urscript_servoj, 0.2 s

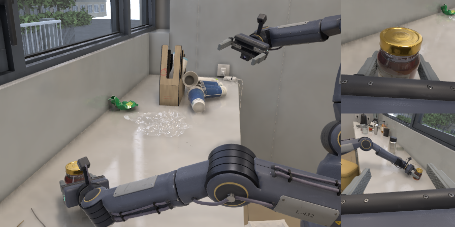R joints 2 -4 -34 93 62 97 60, 387 -292 1174, 43 89 -13, 88 -38 29, 110. L joints -1 76 -3 41 83 41 65, 809 14 845, 63 -75 -21, -76 -65 0, 69. Torso joints 400. Camera 408 773 1331, 17 -93 -32, -98 -18 1
servoj([0.0328, -0.0701, -0.6017, 1.6281, 1.0839, 1.6893, 1.0441]) # right
rq_move(0) # right
servoj([-0.0171, 1.3310, -0.0548, 0.7100, 1.4408, 0.7165, 1.1260]) # left
rq_move(96) # left
set_torso([0.400])

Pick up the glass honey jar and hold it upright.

servoj([0.0283, -0.0692, -0.5946, 1.6244, 1.0738, 1.6780, 1.0531]) # right
servoj([-0.0193, 1.3305, -0.0609, 0.7033, 1.4306, 0.7273, 1.1412]) # left
rq_move(119) # left
